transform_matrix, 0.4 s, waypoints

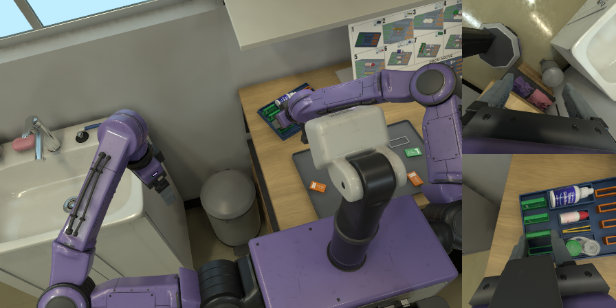R 618 -56 837, 52 16 -84, 32 -95 1, 44. L 340 340 1081, 1 0 -100, 86 50 0, 93. Base. Camera -155 168 1827, 58 -2 -82, -23 -96 -14
right matrix: 0.793 0.317 0.521 0.618 0.272 -0.948 0.162 -0.056 0.545 0.013 -0.838 0.837; gripper: 0.044
left matrix: -0.504 0.864 0.005 0.340 0.864 0.504 0.000 0.340 -0.002 0.004 -1.000 1.081; gripper: 0.093
base: 0.000 0.000 0.000

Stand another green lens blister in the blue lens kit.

right matrix: 0.795 0.319 0.517 0.618 0.271 -0.948 0.169 -0.056 0.543 0.006 -0.839 0.833; gripper: 0.040
left matrix: -0.496 0.868 0.004 0.341 0.868 0.496 -0.001 0.340 -0.003 0.003 -1.000 1.082
